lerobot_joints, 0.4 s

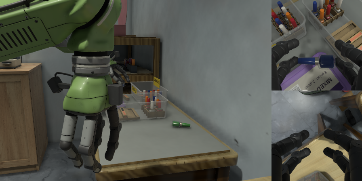R joints -24 -40 85 62 128 138 71, 388 -57 135, 0 0 -100, 17 99 0, 24, tips 18 -20 147, 18 20 147, -18 20 146, -18 -20 146. L joints 91 -13 81 21 82 -119 30, 242 603 126, 66 -12 -74, -19 -98 -1, 61, tips 18 38 147, 18 -38 147, -18 -41 147, -18 41 147. Torso joints 696. Base. Camera 533 -370 337, -21 95 -23, 97 22 1
{"right_j1.pos": -24.1, "right_j2.pos": -39.7, "right_j3.pos": 84.8, "right_j4.pos": 62.5, "right_j5.pos": 127.8, "right_j6.pos": 137.8, "right_j7.pos": 71.5, "right_grip.pos": 19, "right_thumb_x.pos": 18.4, "right_thumb_y.pos": -20.1, "right_thumb_z.pos": 146.8, "right_index_x.pos": 18.4, "right_index_y.pos": 19.8, "right_index_z.pos": 146.5, "right_middle_x.pos": -18.4, "right_middle_y.pos": 20.0, "right_middle_z.pos": 146.3, "right_ring_x.pos": -18.4, "right_ring_y.pos": -20.0, "right_ring_z.pos": 146.3, "left_j1.pos": 90.6, "left_j2.pos": -13.2, "left_j3.pos": 80.9, "left_j4.pos": 21.0, "left_j5.pos": 82.0, "left_j6.pos": -118.8, "left_j7.pos": 30.2, "left_grip.pos": 48, "left_thumb_x.pos": 18.4, "left_thumb_y.pos": 38.4, "left_thumb_z.pos": 146.8, "left_index_x.pos": 18.4, "left_index_y.pos": -38.4, "left_index_z.pos": 146.8, "left_middle_x.pos": -18.4, "left_middle_y.pos": -41.5, "left_middle_z.pos": 146.8, "left_ring_x.pos": -18.4, "left_ring_y.pos": 41.3, "left_ring_z.pos": 146.6, "t1.pos": 696.4, "forward.pos": 0.0, "left.pos": 0.0, "turn_left.pos": 0.0}

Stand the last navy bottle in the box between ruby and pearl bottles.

{"right_j1.pos": -24.1, "right_j2.pos": -39.7, "right_j3.pos": 84.8, "right_j4.pos": 62.5, "right_j5.pos": 127.8, "right_j6.pos": 137.8, "right_j7.pos": 71.5, "right_grip.pos": 19, "right_thumb_x.pos": 18.4, "right_thumb_y.pos": -20.2, "right_thumb_z.pos": 146.8, "right_index_x.pos": 18.4, "right_index_y.pos": 20.2, "right_index_z.pos": 147.0, "right_middle_x.pos": -18.4, "right_middle_y.pos": 20.3, "right_middle_z.pos": 146.4, "right_ring_x.pos": -18.4, "right_ring_y.pos": -20.3, "right_ring_z.pos": 146.4, "left_j1.pos": 83.0, "left_j2.pos": 5.1, "left_j3.pos": 72.1, "left_j4.pos": 7.0, "left_j5.pos": 94.5, "left_j6.pos": -142.4, "left_j7.pos": 18.2, "left_grip.pos": 48, "left_thumb_x.pos": 18.4, "left_thumb_y.pos": 38.0, "left_thumb_z.pos": 146.9, "left_index_x.pos": 18.4, "left_index_y.pos": -38.9, "left_index_z.pos": 146.9, "left_middle_x.pos": -18.4, "left_middle_y.pos": -34.5, "left_middle_z.pos": 146.9, "left_ring_x.pos": -18.4, "left_ring_y.pos": 33.1, "left_ring_z.pos": 146.8, "t1.pos": 696.4, "forward.pos": 0.1, "left.pos": 0.0, "turn_left.pos": 0.0}
